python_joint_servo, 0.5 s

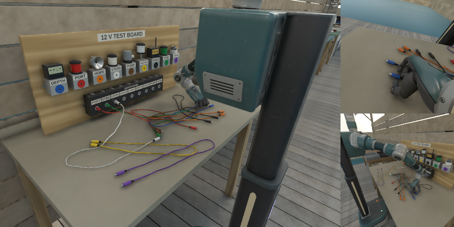R joints 73 48 -125 53 -80 88 26, 402 -504 5, -8 -43 -90, -98 21 -1, 14, tips 17 26 107, 17 67 108, 7 44 74, -10 40 66, -21 39 60. Torso joints 757. Base. Camera -170 574 557, 53 -71 -46, -78 -62 5
arm.servo_j([1.271, 0.834, -2.173, 0.925, -1.401, 1.536, 0.458])
arm.gripper.move(0.014)
arm.move_thumb(0.017, 0.026, 0.107)
arm.move_index(0.017, 0.067, 0.108)
arm.move_middle(0.007, 0.044, 0.074)
arm.move_ring(-0.010, 0.040, 0.066)
arm.move_little(-0.021, 0.039, 0.060)
torso.move(0.757)
base.move(0.000, 0.000, 0.000)

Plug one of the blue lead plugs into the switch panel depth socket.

arm.servo_j([1.235, 0.808, -2.169, 0.879, -1.397, 1.519, 0.438])
arm.move_middle(0.007, 0.044, 0.073)
arm.move_ring(-0.010, 0.040, 0.065)
